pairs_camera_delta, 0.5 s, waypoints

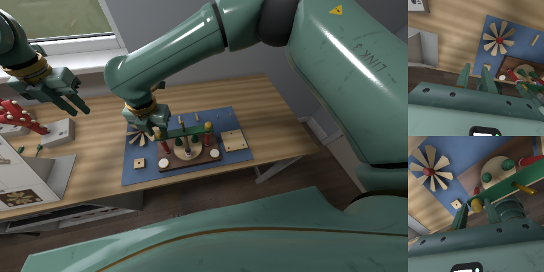R -154 -10 454, -1 51 86, 99 10 -5, 38. L -378 -77 411, 0 52 85, 98 -18 11, 26. Base. Camera 570, 0 -52 -85

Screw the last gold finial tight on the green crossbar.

R: position x=+1 y=+0 z=-1 rotation rx=-0.1 ry=-33.8 rz=-55.1 | L: position x=+0 y=+0 z=+0
